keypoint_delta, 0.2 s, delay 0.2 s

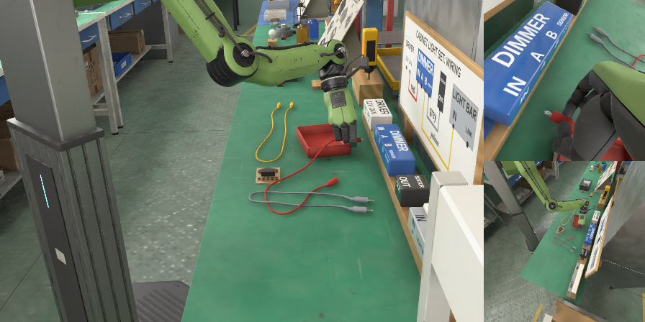R 240 523 1192, 21 97 14, -8 16 -98, 0, tips 18 36 106, 19 56 108, 7 45 63, -10 43 56. Base. Camera 553, -3 42 91, 100 6 0

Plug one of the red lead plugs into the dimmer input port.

R519499497506497507505499498t501517491i504482488m500500500r500500500 B500500500
